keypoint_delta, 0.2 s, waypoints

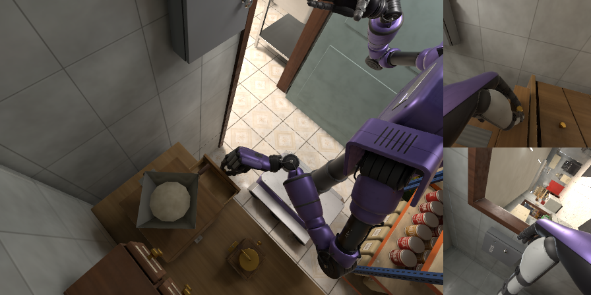R 499 557 881, -70 -16 -70, -70 -5 71, 168, tips 26 -19 216, 37 182 218, 7 183 219, -22 184 213, -49 181 180. L 141 1214 400, -67 65 -35, 71 44 -55, 2, tips 24 -65 216, 28 -107 219, 12 -79 110, -17 -75 98, -39 -73 89. Camera 2174, 9 91 40, 100 -9 0

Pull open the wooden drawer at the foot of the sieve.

R501500500500500499500499499t500500500m500500500r500500500 L530497526498499503504503498t505470489i504531488m500500500r500500500l501501501
